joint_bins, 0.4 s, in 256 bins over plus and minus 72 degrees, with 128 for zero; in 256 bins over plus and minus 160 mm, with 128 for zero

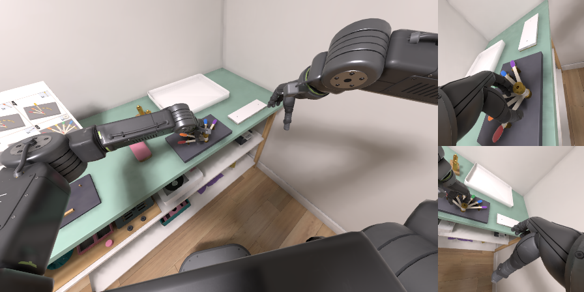R joints 144 71 -121 135 83 -76 64, 420 -238 1074, 0 0 -100, 100 0 0, 81, tips 13 -10 103, 18 89 104, 3 90 105, -11 90 102, -24 88 86. L joints 80 23 -90 96 49 -66 61, 562 -12 881, 0 0 -100, -94 35 0, 37, tips 13 -14 105, 20 -64 105, 6 -64 105, -8 -34 56, -18 -33 50. Torso joints 669. Base. Camera 129 -14 1334, 62 -12 -77, -18 -98 0

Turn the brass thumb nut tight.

128 128 128 129 128 128 128 255 128 128 128 128 128 128 128 128 128 128 128 128 128 128 128 127 121 128 127 125 123 133 116 128 128 128 128 128 128 128 128 128 128 128 128 128 128 128 128 128 128 128
